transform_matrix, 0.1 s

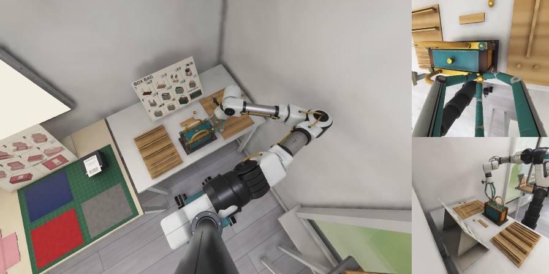R 381 -287 151, 1 31 -95, -49 -83 -27, 15, tips 0 -14 199, 12 6 199, -13 4 199. Base. Camera 29 -39 1123, 31 -18 -93, -50 -87 0
matrix: 0.871 -0.490 0.006 0.381 -0.468 -0.827 0.312 -0.287 -0.148 -0.275 -0.950 0.151; gripper: 0.015; thumb: 0.000 -0.014 0.199; index: 0.012 0.006 0.199; middle: -0.013 0.004 0.199
base: 0.000 0.000 0.000

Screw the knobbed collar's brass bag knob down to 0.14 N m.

matrix: 0.879 -0.477 0.000 0.381 -0.453 -0.835 0.312 -0.287 -0.149 -0.275 -0.950 0.150; gripper: 0.000; thumb: 0.000 -0.010 0.198; index: 0.008 0.004 0.198; middle: -0.009 0.003 0.198
